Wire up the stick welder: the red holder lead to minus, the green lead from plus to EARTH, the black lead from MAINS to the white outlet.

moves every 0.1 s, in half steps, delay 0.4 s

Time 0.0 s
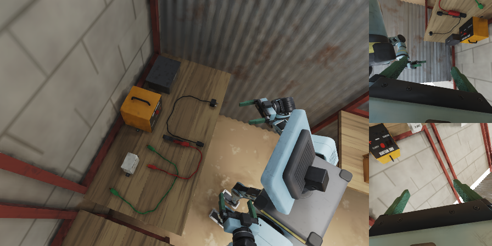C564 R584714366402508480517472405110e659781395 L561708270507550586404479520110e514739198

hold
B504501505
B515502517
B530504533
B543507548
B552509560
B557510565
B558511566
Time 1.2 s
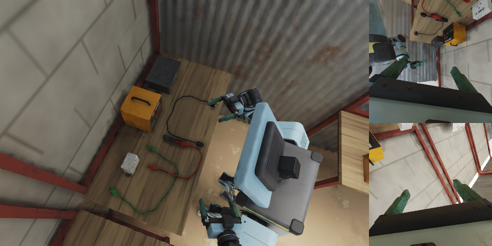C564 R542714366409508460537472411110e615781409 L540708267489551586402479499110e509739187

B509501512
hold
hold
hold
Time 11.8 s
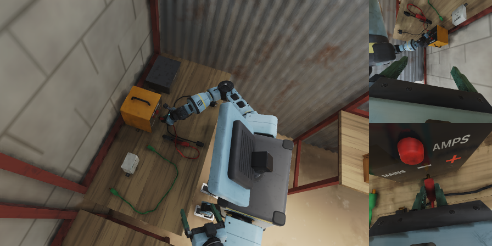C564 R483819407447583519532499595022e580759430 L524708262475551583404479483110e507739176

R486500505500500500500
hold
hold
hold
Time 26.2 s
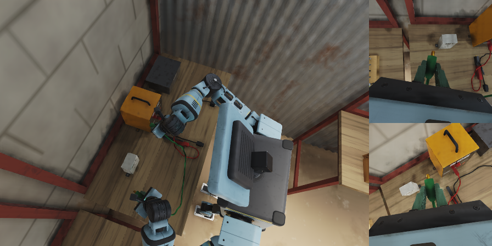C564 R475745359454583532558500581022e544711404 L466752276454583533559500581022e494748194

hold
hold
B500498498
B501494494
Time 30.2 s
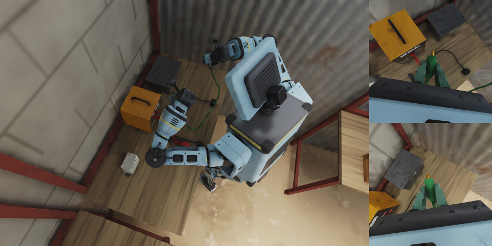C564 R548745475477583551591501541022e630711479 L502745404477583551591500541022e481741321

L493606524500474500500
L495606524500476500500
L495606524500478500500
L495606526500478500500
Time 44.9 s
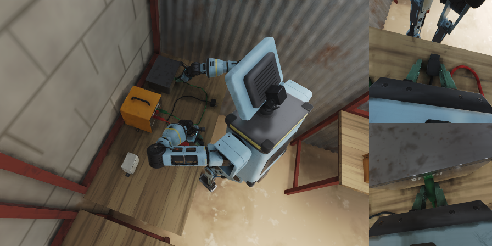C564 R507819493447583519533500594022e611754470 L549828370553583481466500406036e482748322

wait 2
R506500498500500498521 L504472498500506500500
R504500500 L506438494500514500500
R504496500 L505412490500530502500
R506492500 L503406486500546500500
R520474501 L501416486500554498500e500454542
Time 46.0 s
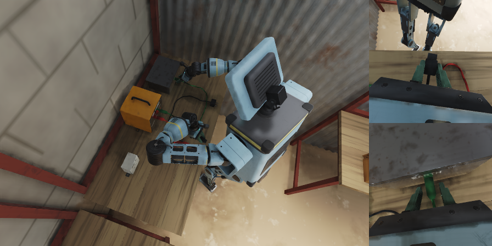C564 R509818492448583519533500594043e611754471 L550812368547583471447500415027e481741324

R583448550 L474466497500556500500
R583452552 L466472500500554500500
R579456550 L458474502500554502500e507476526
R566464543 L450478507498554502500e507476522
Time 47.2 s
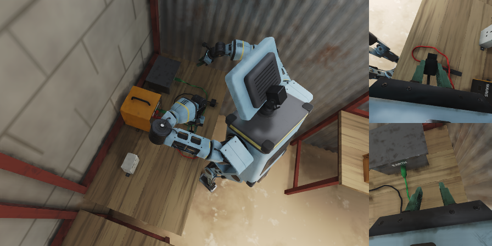C564 R544791511448583518533500594043e649739488 L526789368484583446404500529027e485722343

L443516521500556500500e493504476
L449518523500556500500
L453524525500556500500
L457528524500556502500
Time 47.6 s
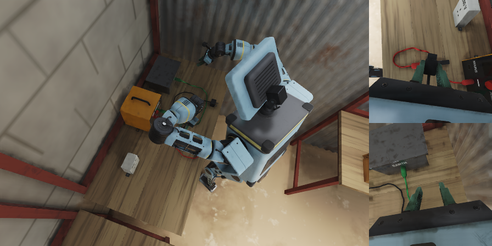C564 R544791512448583518533500594043e649739488 L511789373463582457424500565027e486715341

L461530524500554502500e490522470
L465534526500554500500
L467542528500556500500
L468554532502556500500e490540462
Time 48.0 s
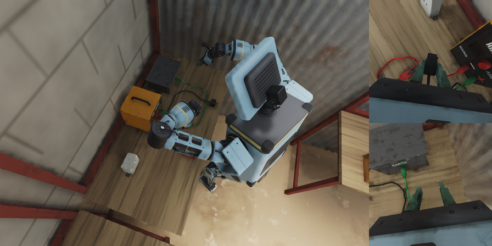C564 R544791511448583518533500594043e649739488 L500794378449582476457500590027e485716337

L466564536500554500500e488562459
L460572536500548500500e492564464
L460574532500540500500e497554472
L467558524502526500500e499538484
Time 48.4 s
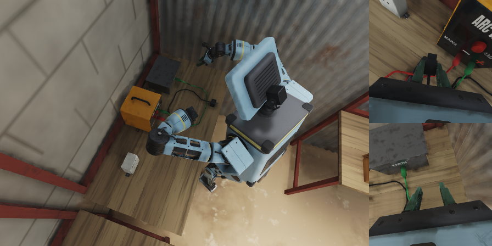C564 R544791511448583518533500594043e649739488 L493802384443582498497500600027e483721330

L479540515502512500500
L486524507
L492510504500502500500
L496506502
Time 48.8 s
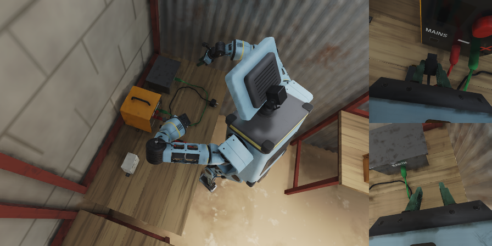C564 R544791511448583518533500594043e649739488 L486816390445583515527501596027e481733324

hold
hold
hold
hold
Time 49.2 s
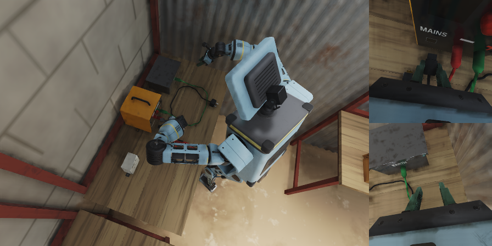C564 R544791511448583518533500594043e649739488 L482822392447582519533500594028e481736323

L490486497
L480472493e500494468
L476474495e500500466
L480488497500502500500e501504478
L484498501e501504488
L486500503500500500500
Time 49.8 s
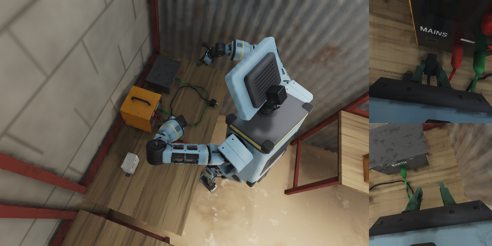C564 R544791511448583518533500594043e649739488 L482822392447583519533500594028e481736323

L488502503
L490506503
L492504502
L490502503
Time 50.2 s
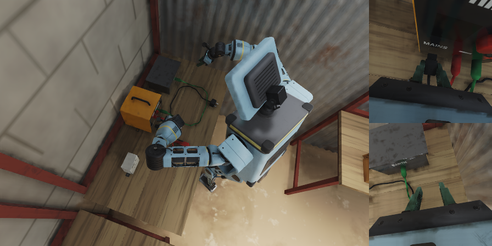C564 R544791511448583518533500594043e649739488 L477818392447583519534500594028e481736317

L490500503
L490498503
L490498503
L490498503
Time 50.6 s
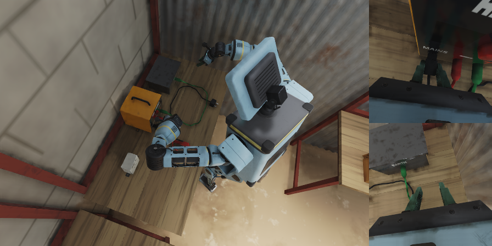C564 R544791511448583518533500594043e649739488 L475819392447583519533500594028e481737317

hold
hold
L490498501
L486498503
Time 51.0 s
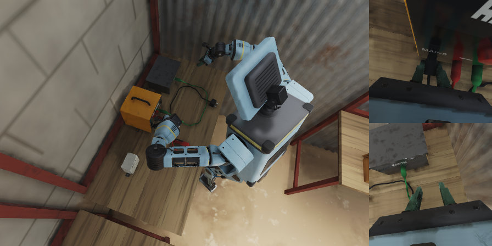C564 R545791511448583518533500594043e649739488 L474819393448583519534500594027e481737317

L482498503
L480498503
L478498503
L474498503
L474498503502498506500
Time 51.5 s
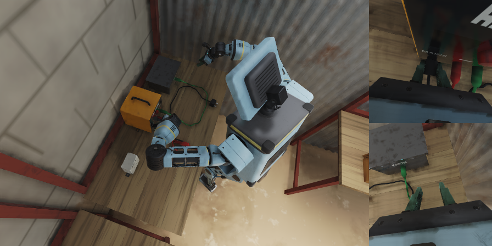C564 R545791511448583518533500594043e649739488 L473819393448583519534500594027e481736317

hold
hold
hold
L482498501
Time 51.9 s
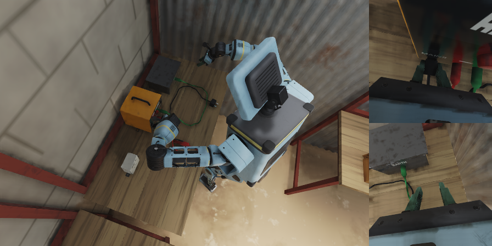C564 R545791511448583518533500594043e649739488 L472819393449584519535500594027e481736317

L488498501500498504500
L500500498500500502500
L508500498500500500500
hold
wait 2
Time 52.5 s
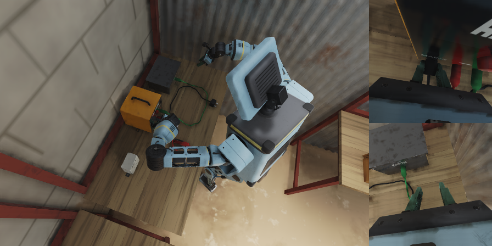C564 R545791511448583518533500594043e649739488 L472819394448583519535500594027e481736317

L504500498500500500521
hold
hold
L506494500500498500500
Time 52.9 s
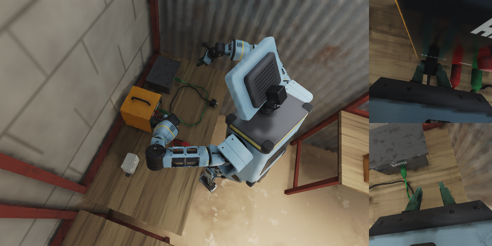C564 R544791512448583518533500594043e649739488 L472819394448583520535500594027e481737317

L522472503500492500500
L538454506500484500503
L553458517500468498500
L558474527500450498500e501492598
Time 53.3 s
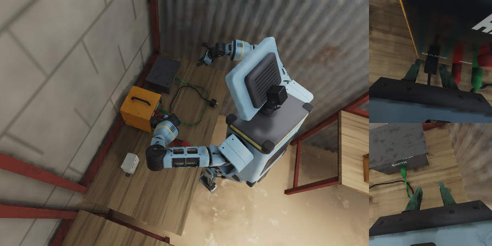C564 R544791511448583518533500594043e649739488 L472818393448583519534500594048e481737317

L550490527500442500500e508500606
L537498522500442500504e513508591
L535498518500442500500
L539502516500442500500
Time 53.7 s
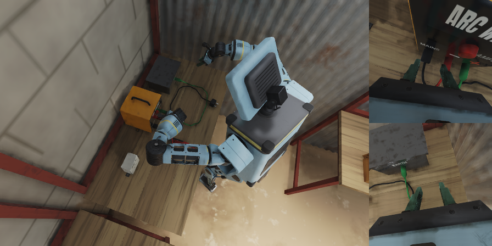C564 R544791511448583518533500594043e649739488 L481810395446584510517499599051e481734322

L541500522500442500500
L545500526500442500504e526506573
L550500529500442500500e532482578
L554500531500442500500e538472578
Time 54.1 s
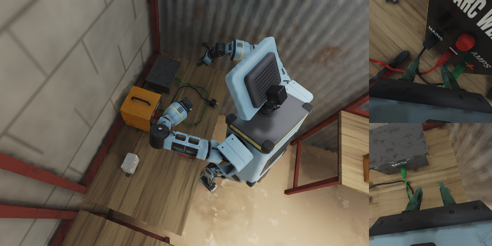C564 R544791511448583518533500594043e649739488 L490810400447583486473500596055e483736343

L556498535502442500500e540484568
L560498537502442498503e541490564
L564500539500444498500e541500558
L568500542500444500500
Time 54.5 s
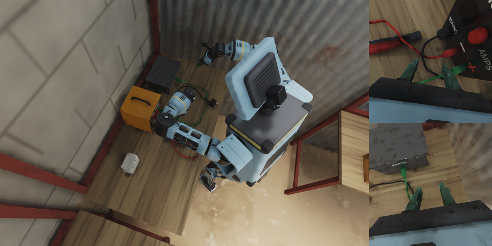C564 R544791511448583518533500594043e649739488 L500810406457583464435500576059e489736359

L571500546500442500500
L571500548502442500504
L568500544502444500500
L566500543502444498500
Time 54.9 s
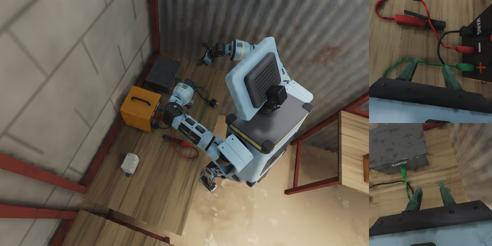C564 R544791511448583518533500594043e649739488 L514810414477583449409500541062e498734374

L562500543500442498500
L560502543500442500504
L556500541500442500500
L552500537502442498500
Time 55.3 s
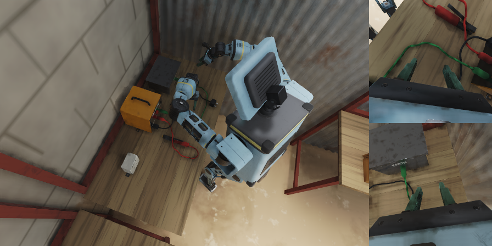C564 R544791511448583518533500594043e649739488 L529809424500583444400499499066e507739383

L548500536502442498500
L544500536500442500504
L542500534500442500500
L542500534502442500503
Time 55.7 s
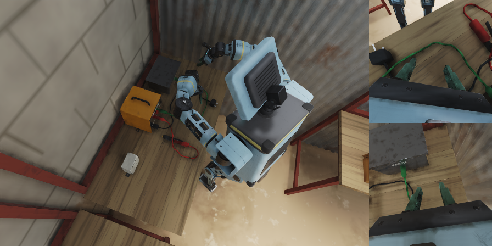C564 R544791512448583518533500594043e649739488 L542809433524583449410499456070e512743387

L554502543502444498500e496500498
L565508549500450498500
L558514537500466500500
L541518520502480500500
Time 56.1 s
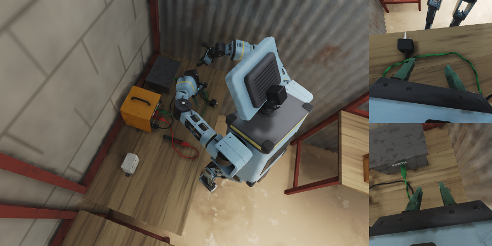C564 R544791512448583518533500594043e649739488 L552809440543583465437499422077e512746387

L520516507
L510510501500498500500
L506504502
hold
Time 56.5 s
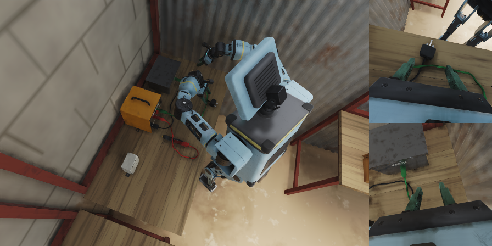C564 R544791511448583518533500594043e649739488 L563811448552583479463499407077e513746388

hold
hold
hold
L508510500500514500489
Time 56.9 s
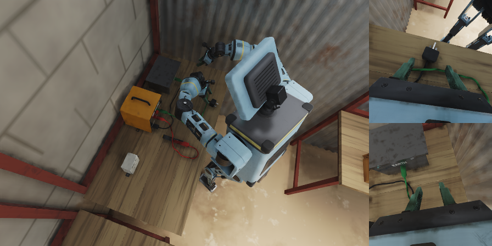C564 R544791511448583518533500594043e649739488 L566813449553583481467500406077e514748388

L518520499500526500488
L524528499500526500500
L524530495500518500500
L523534489500510500500
L521536489
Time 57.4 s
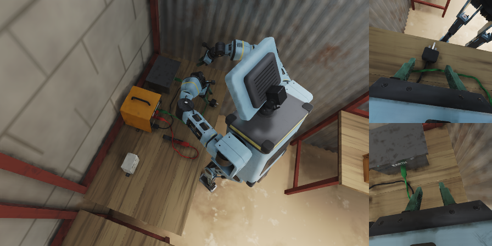C564 R544791511448583518533500594043e649739488 L567814449552583479463500407075e515748389

L519536489
L517532489500500500503
L512518493
L504506498500498500495
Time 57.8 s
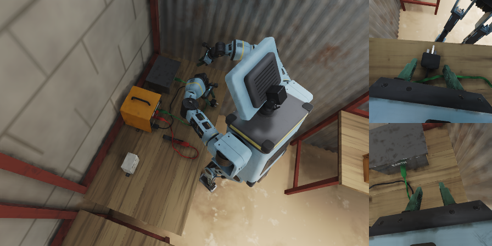C564 R544791512448583518533500594043e649739488 L572820448549583472450500413065e522753393

hold
L498500500500500500460
L500500500500500500460
L500500500500500500460
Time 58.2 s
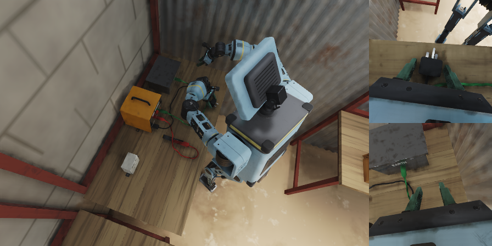C564 R544791511448583518533500594043e649739488 L576827446549583472450500413068e523756393

L500500500500500500490
L500500500500500500490
L500500500500500500490
hold
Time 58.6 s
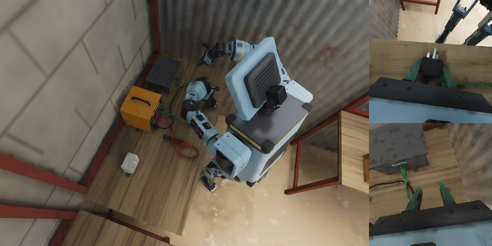C564 R544791511448583518533500594043e649739488 L576827446549583472450500413045e523756393

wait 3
L511478489500508500500
L523458477500516500500
L520458467500530500500
L512470461500544500500
L504476456500550500500
L495480448498552502500
L489482437498550502500
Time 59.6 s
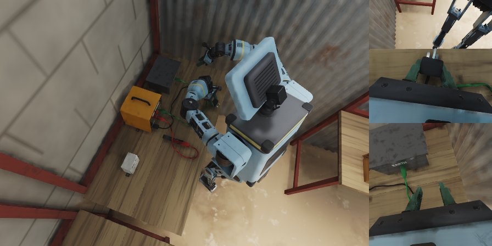C564 R544791511448583518533500594043e649739488 L578821443546583468443500418045e522753393

L486482429500550500500
L482484429500550500500
L480486433498550500500
L481488437498548500500
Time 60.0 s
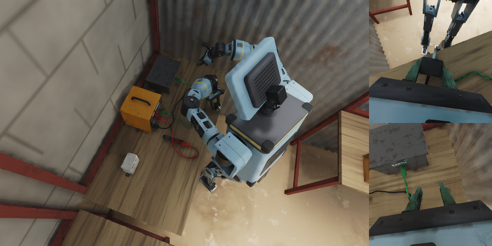C564 R544791512448583518533500594043e649739488 L579817434533583455420500440045e523749394

L481490441498544500500
L485490449498530500500
L490492460500516500500
L495496478500506500500
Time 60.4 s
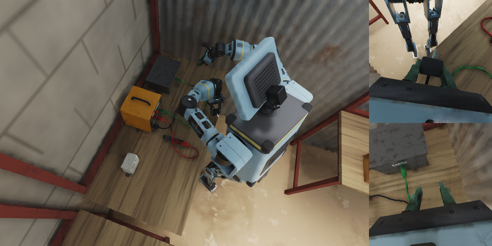C564 R544791511448583518533500594043e649739488 L574813417512583446402500479045e519745392

L498498494
hold
hold
hold
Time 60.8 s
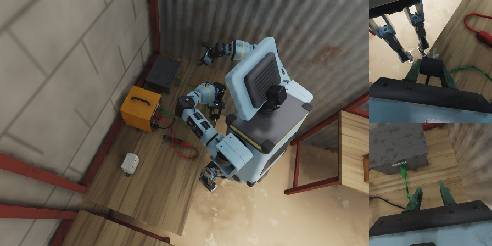C564 R544791511448583518533500594043e649739488 L572811407501583444400500498045e515742390

B496504503
B490511509
B484518516
B478524521
B473529524
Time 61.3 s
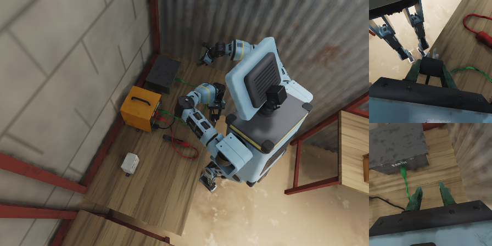C564 R544791511448583518533500594043e649739488 L571811407501583444400500499045e514742390

B471532527
B471532528
B471531527
B474527524
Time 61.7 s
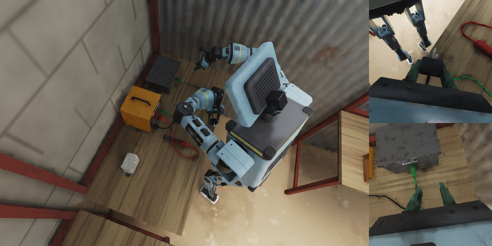C564 R537791499447583516529500596043e642739480 L568811396503583444400500494045e512742376

B479523520
B485517514
B491510508
hold
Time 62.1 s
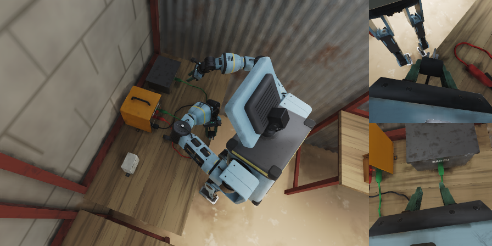C564 R524791473446583512521500598043e630739463 L563811373508583445401500486045e509742349

hold
hold
hold
hold
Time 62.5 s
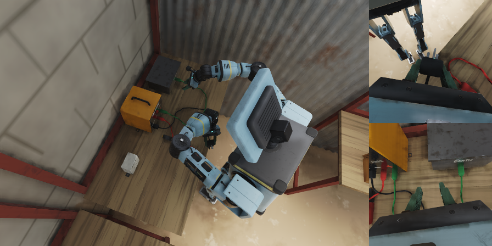C564 R518791458445583510517500599043e624739453 L562811360510583445402500482045e509742333

hold
hold
hold
L479492475500506500500
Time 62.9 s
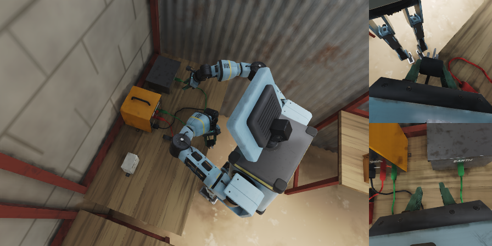C564 R518792459445583509517500599043e624739453 L562811360510583445402500482045e509742333

L455484446500514500500
L436480427500526500500
L430478420498536500500
L428478420498546500500
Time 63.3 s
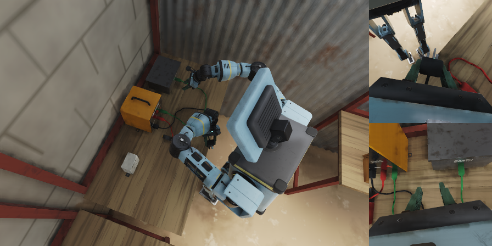C564 R518791458445583509517500599043e624739453 L562811360510583445402500482045e509742333

L426478422498554502500
L422478426498556502500
L418480430500556500500e474446433
L414480432498556500500e478432429
